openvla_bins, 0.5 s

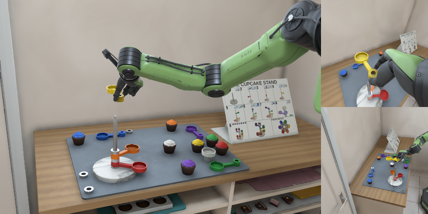R -142 -38 1136, -48 69 54, 51 -28 81, 15, tips 15 25 124, 15 65 125, 7 45 63, -10 43 55. Base. Camera 671, 5 -94 -34

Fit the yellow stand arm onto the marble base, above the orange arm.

121 148 141 117 131 114 1 128 128 128 128 128 128 128 128 128 128 128 128 128 128 128
